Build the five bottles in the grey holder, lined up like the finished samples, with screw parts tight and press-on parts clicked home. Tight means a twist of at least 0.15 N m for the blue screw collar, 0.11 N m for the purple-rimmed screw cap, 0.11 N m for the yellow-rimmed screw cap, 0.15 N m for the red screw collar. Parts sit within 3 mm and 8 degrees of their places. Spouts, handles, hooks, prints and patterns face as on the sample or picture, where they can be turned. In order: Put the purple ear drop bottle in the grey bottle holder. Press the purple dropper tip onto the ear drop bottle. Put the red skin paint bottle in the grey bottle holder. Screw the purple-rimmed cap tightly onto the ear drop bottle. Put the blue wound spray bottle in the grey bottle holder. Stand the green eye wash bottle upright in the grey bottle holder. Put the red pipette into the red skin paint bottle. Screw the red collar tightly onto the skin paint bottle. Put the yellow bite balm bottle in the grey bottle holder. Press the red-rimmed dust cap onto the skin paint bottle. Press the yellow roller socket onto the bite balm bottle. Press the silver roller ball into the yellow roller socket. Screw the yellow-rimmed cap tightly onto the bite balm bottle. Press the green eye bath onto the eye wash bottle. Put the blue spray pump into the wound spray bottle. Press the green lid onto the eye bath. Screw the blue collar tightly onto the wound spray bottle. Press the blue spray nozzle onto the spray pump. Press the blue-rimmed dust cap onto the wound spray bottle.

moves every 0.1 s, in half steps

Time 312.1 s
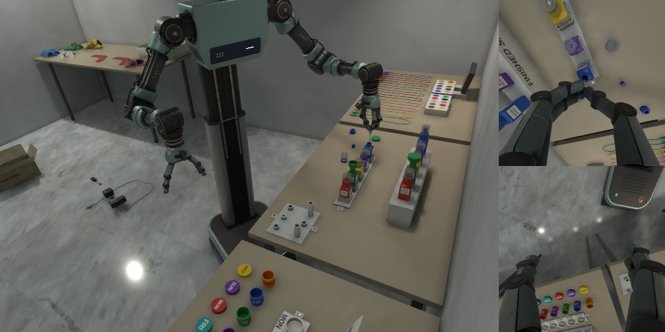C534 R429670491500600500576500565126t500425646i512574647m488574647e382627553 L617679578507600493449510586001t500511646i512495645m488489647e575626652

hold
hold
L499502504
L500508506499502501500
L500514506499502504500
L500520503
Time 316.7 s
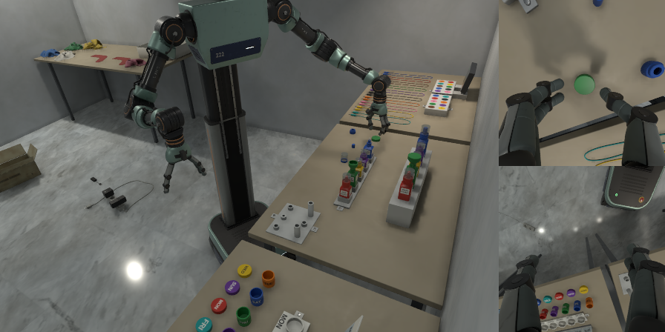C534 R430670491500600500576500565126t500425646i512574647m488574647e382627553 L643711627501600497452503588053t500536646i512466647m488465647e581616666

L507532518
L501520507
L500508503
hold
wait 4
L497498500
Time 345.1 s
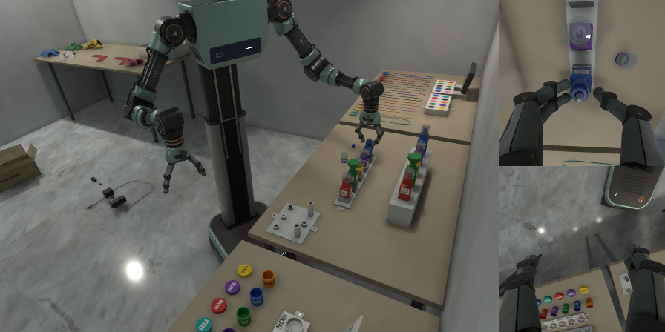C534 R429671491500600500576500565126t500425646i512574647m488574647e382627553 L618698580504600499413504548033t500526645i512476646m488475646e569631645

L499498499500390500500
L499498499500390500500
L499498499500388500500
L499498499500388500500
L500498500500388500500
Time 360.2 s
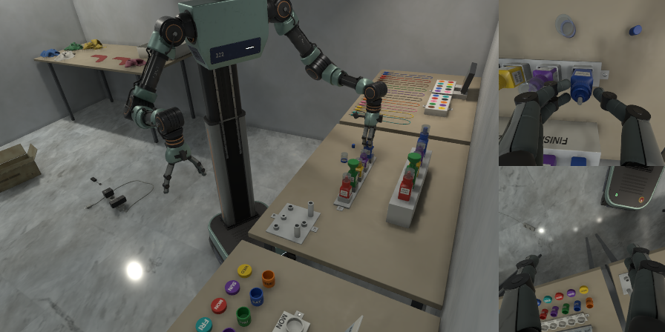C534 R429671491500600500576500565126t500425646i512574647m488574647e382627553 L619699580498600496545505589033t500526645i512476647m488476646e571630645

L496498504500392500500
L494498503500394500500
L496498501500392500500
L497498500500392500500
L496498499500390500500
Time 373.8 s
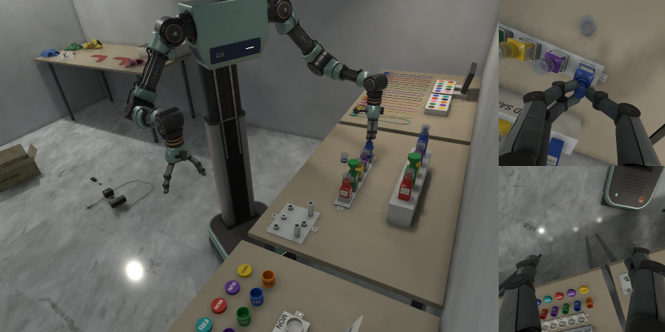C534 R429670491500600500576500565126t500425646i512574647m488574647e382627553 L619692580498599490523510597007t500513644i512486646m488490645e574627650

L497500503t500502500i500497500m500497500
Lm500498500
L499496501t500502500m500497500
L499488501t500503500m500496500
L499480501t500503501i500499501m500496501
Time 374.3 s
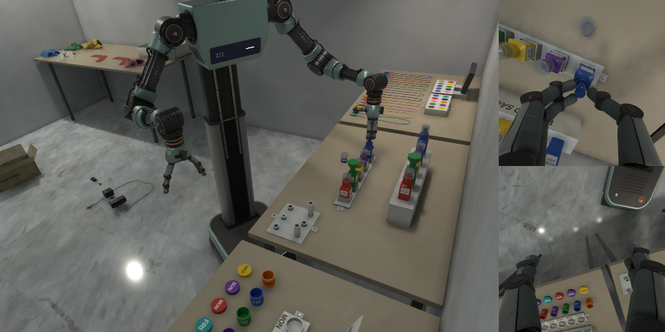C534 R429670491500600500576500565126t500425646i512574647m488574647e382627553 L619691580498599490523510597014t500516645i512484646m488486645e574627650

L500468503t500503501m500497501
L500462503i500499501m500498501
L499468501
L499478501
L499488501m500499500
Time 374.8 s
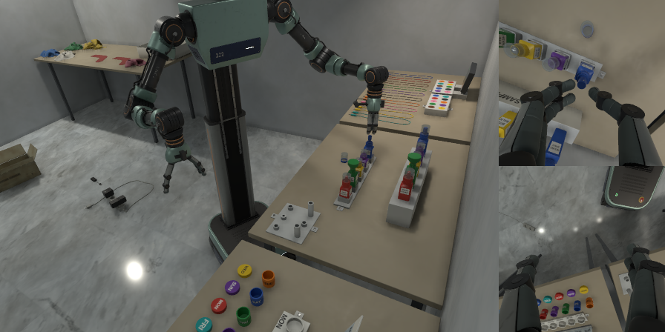C534 R429670491500600500576500565126t500425646i512574647m488574647e382627553 L619684580498599490523510597019t500519645i512482647m488483646e577625653

hold
L499498501
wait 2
L490494504500498500500t500509500i500492500m500491500
L479494507500492500500t500511500i500489500m500489500
L459504510500484500500t500510500
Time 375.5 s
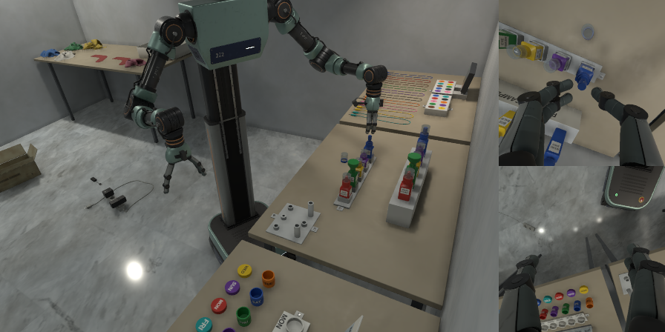C534 R430670491500600500576500565126t500425646i512574647m488574647e382627553 L617683580498599490521510597031t500525646i512477647m488476646e577624654

L442516513500478500500
L435524514503472500500
L436530515503468500500
L441538514501466501500
L445546513501464501500
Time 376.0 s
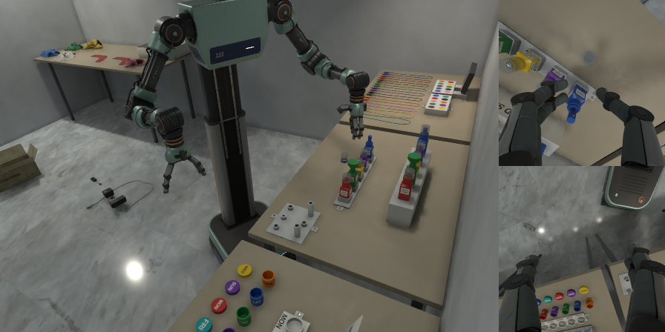C534 R429670491500600500576500565126t500425646i512574647m488574647e382627553 L601690584500600491494509599041t500530646i512471647m488471646e567630660

L456552510501466499500
L466558508501470499500
L476558507500476500500
L487550504500484500500
L494538503500492500500
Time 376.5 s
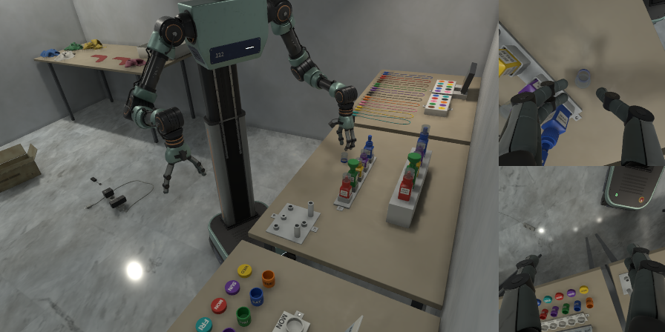C534 R429671491500600500576500565126t500425646i512574647m488574647e382627553 L593705585502600493470508595041t500530646i512471647m488471646e555636659

L499522501500496500500
L499510501
hold
hold
L500506503
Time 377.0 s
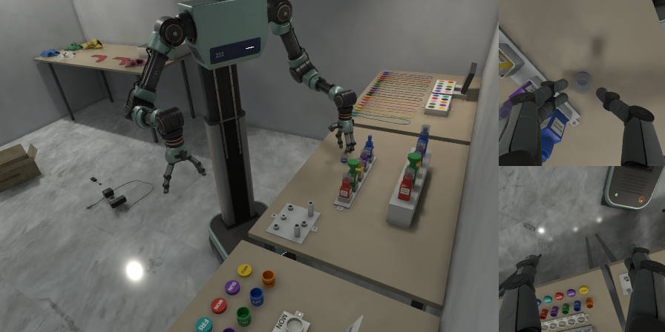C534 R429671491500600500576500565126t500425646i512574647m488574647e382627553 L593709585503600493468508595041t500530646i512471647m488471646e554637658

L500516503
L499526501
L499532501t500496500i500505500m500504500
L500528500t500488500i500512500m500511500
L501518501t500488500m500511500
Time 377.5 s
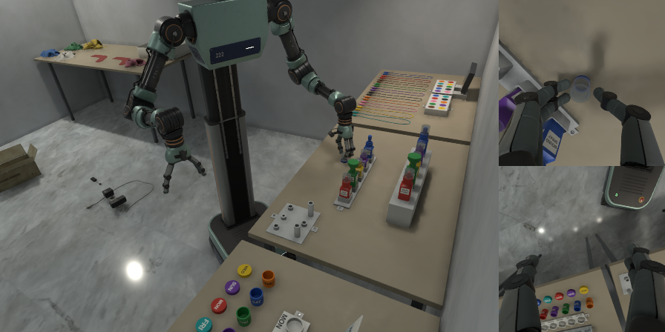C534 R429671491500600500576500565126t500425646i512574647m488574647e382627553 L593716585503600493468508595028t500523646i512478647m488477646e552638656

Lt500496499i500504499m500503500
Lt500487495i500511496m500510497
Lt500476488i500519492m500518493
L499500501t500470485i500524490m500523490
Lt500472486
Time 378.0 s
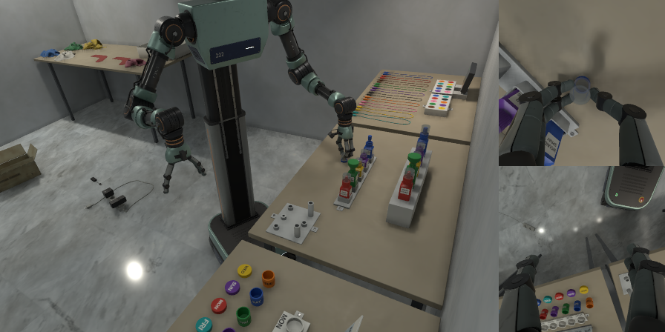C534 R429671491500600500576500565126t500425646i512574647m488574647e382627553 L593717585503600493468508595019t500518644i512482646m488482645e552638655

Li500524490m500522491
hold
hold
L500486503
L500470503
L501444501500498500500
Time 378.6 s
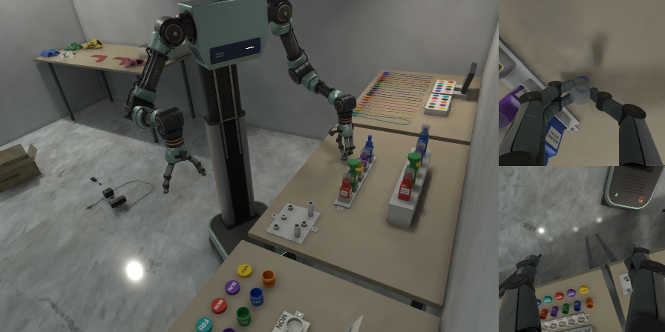C534 R429671491500600500576500565126t500425646i512574647m488574647e382627553 L593712585503600493468508594018t500518644i512482646m488482645e552638656

L506422500500494500500
L510406499499492501500
L518398499499490501500
L533402496500490500500
L547406490500490500500
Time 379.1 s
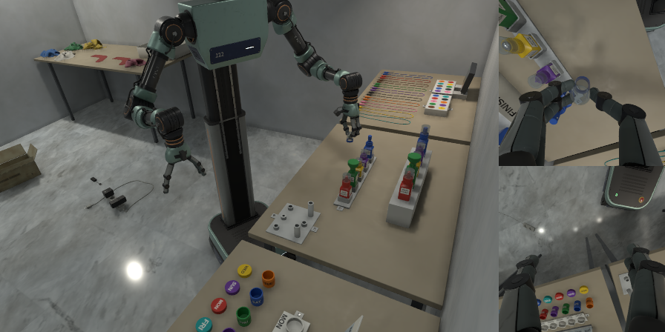C534 R429670491500600500576500565126t500425646i512574647m488574647e382627553 L599687584503600492461508592018t500518644i512482646m488482645e564631662

L565428486501490501500
L579448483500490500500
L574472483500492500500
L561486487
L537500494500498500500
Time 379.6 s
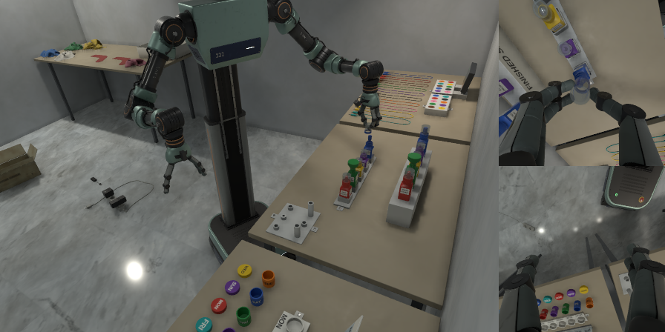C534 R430671491500600500576500565126t500425646i512574647m488574647e382627553 L617678580503600493455508589018t500518644i512482646m488482645e577625654

L520506497
L506506500
hold
hold
L499502501499500499500
L499508501
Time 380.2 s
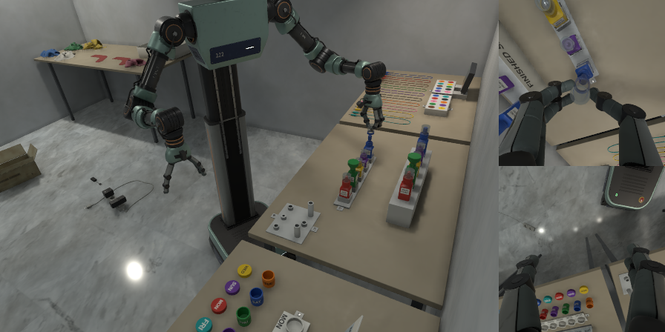C534 R429671491500600500576500565126t500425646i512574647m488574647e382627553 L619679579504600493454508589018t500518644i512482646m488482645e577625653

L497518503499500499500
L497526503
L499532501497500500500
L499532501
L499528501
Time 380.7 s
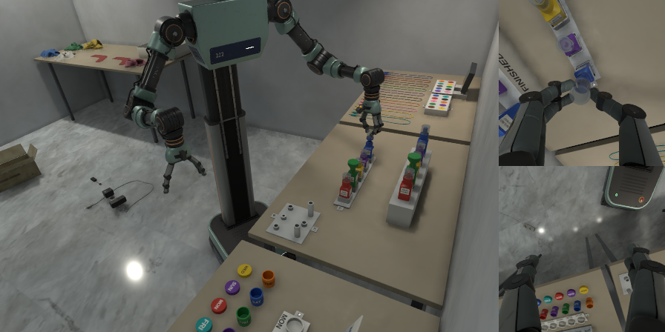C534 R429670491500600500576500565126t500425646i512574647m488574647e382627553 L619686579504600491454510588019t500518644i512482646m488482646e574627652

L499522501
L499514501
L499510501
Lm500523490
hold
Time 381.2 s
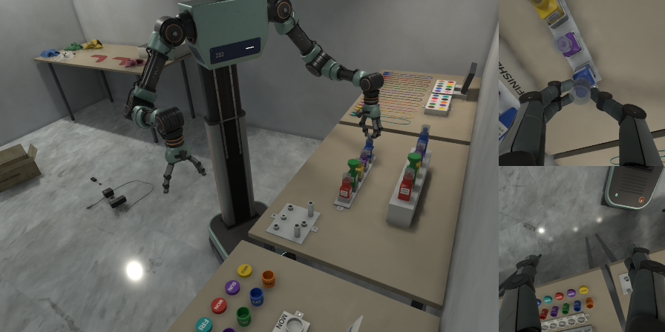C534 R429670491500600500576500565126t500425646i512574647m488574647e382627553 L618690579504600491454510588020t500519644i512481646m488481646e573628651

hold
hold
L500506503
L500512503
L499516501
L500522503
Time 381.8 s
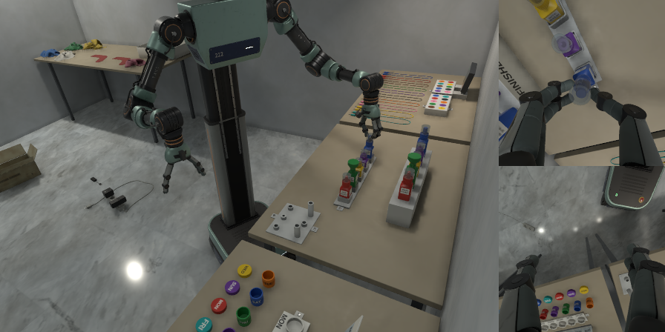C534 R429670491500600500576500565126t500425646i512574647m488574647e382627553 L618691579505599491454510588020t500519644i512481646m488481646e572628651

L500526503
L500528503501500501500
L500528503
L500528503
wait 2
L500522503
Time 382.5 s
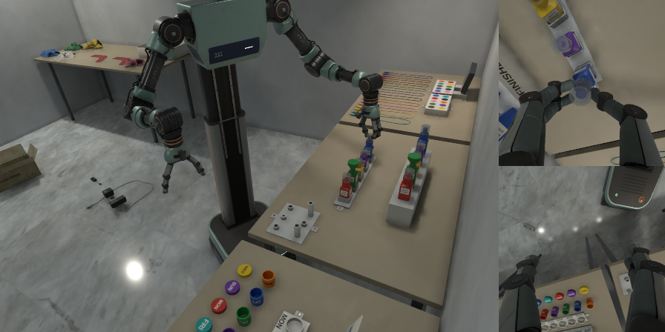C534 R429671491500600500576500565126t500425646i512574647m488574647e383627553 L618691579505599491455511588020t500519644i512482646m488482645e572629650

L499514504
L499506504
L500498503
L500490503
L497482503
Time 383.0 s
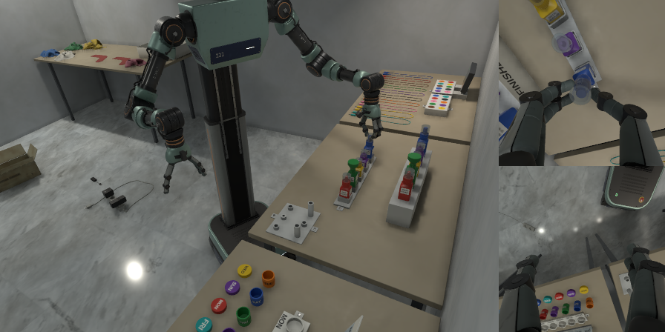C534 R430671491500600500576500565126t500425646i512574647m488574647e383627553 L619690579504600492454509588020t500519644i512482646m488482645e573628651

L497482503
L497488503
hold
hold
hold
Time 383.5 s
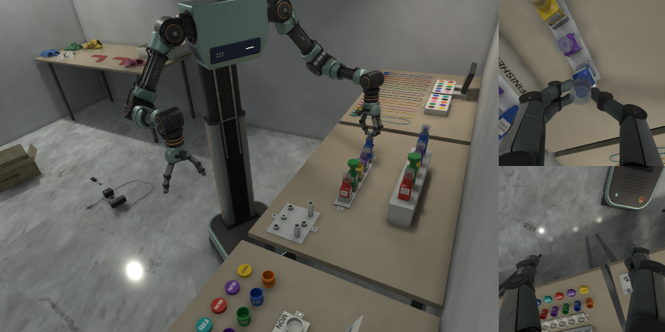C534 R429670491500600500576500565126t500425646i512574647m488574647e382627553 L618688579504600491454509588020t500519644i512482646m488482645e573628652

L499504501
L499510501
L500512503
L500508503t500478490i500518493m500517494
L500504500t500492497i500506498m500506498
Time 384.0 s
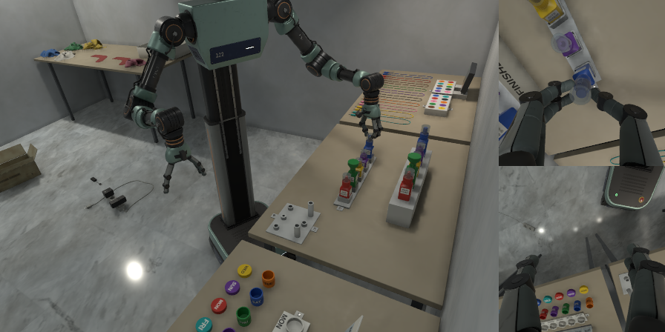C534 R429670491500600500576500565126t500425646i512574647m488574647e382627553 L619690579504600491454509588020t500519644i512482646m488481645e573628651

Lt500501500i500499500m500499500
L500500500t500502500i500498500m500498500
Lt500503500i500497500m500497500
Lt500504500i500496500m500496500
Lt500507500i500493500m500494500
Lt500506501
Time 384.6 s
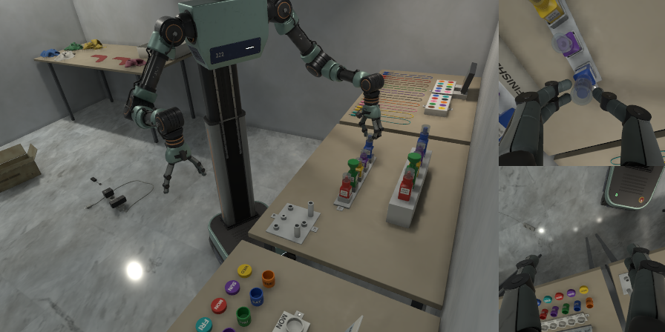C534 R429671491500600500576500565126t500425646i512574647m488574647e382627553 L619691579504600491454509588032t500526644i512476646m488476646e572629651

Lt500503501m500496501
hold
hold
hold
L499488501
L497476503t500505500i500496500m500496500
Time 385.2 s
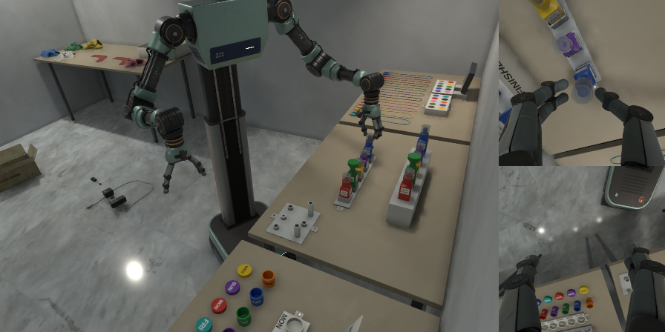C534 R429670491500600500576500565126t500425646i512574647m488574647e382627553 L619689579504600491454510588039t500529645i512472646m488472647e573628651

L487464510t500511500i500490500m500490500
L473456518503500503500t500510500
L453456530506500503500
L435460542508500503500
L429466545510500504500
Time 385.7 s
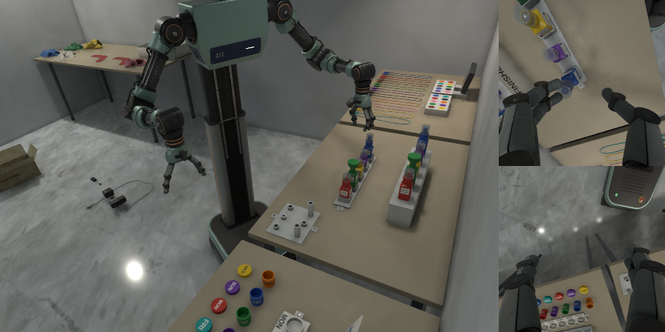C534 R429670491500600500576500565126t500425646i512574647m488574647e382627553 L607679586503600496454505589059t500539645i512463646m488463647e575624660

L436470541508500506500
L446476534
L458480528503500503500
L473488518
L483492511501500501500
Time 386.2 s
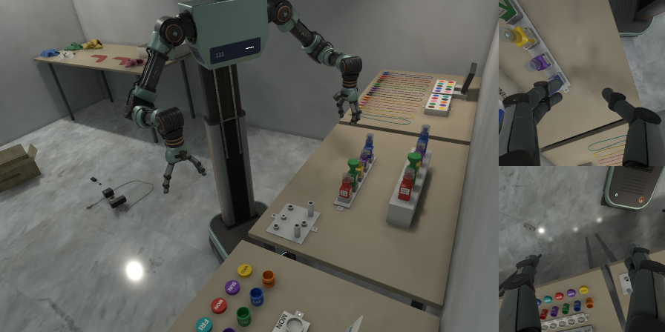C534 R429670491500600500576500565126t500425646i512574647m488574647e382627553 L596674593500600499454501589059t500539645i512463646m488462647e576619670

L492496506
hold
L499498501
hold
hold
